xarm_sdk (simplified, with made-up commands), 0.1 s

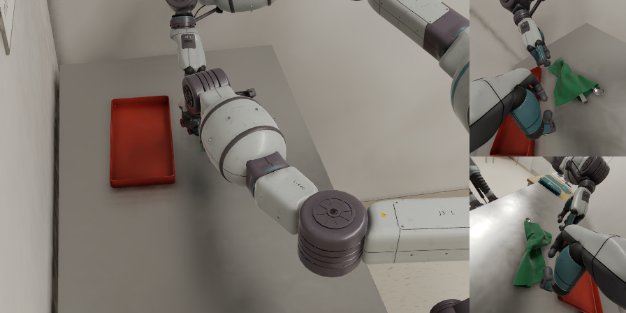R 729 -567 53, 0 3 -100, 5 100 3, 13, tips 24 34 133, 26 82 136, 9 54 92. L 743 -368 52, 0 -3 -100, -26 97 -3, 13, tips 24 -34 133, 26 -82 135, 9 -55 93. Base. Camera 873 1093 1135, -11 -78 -61, -99 15 -1
right.set_servo_cartesian([729.2, -567.1, 52.5, 178.2, 0.2, 177.2])
right.set_gripper_position(95)
right.move_thumb(24.1, 34.5, 133.5)
right.move_index(25.9, 82.3, 135.6)
right.move_middle(8.9, 54.1, 92.5)
left.set_servo_cartesian([742.6, -368.1, 51.6, -178.4, -0.5, -165.0])
left.set_gripper_position(96)
left.move_thumb(24.4, -34.3, 133.4)
left.move_index(25.9, -81.8, 135.3)
left.move_middle(8.9, -54.6, 93.2)
base.move(0.0, 0.0, 0.0)

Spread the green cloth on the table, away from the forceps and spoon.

right.set_servo_cartesian([737.9, -563.3, 46.5, 178.3, 0.7, 190.7])
right.set_gripper_position(97)
right.move_thumb(24.2, 34.9, 133.5)
right.move_index(25.6, 82.7, 135.5)
right.move_middle(8.9, 53.9, 92.2)
left.set_servo_cartesian([738.6, -394.8, 45.6, -178.2, 0.0, -171.0])
left.move_thumb(24.4, -34.4, 133.6)
left.move_index(26.0, -81.3, 135.3)
left.move_middle(8.9, -53.8, 92.7)
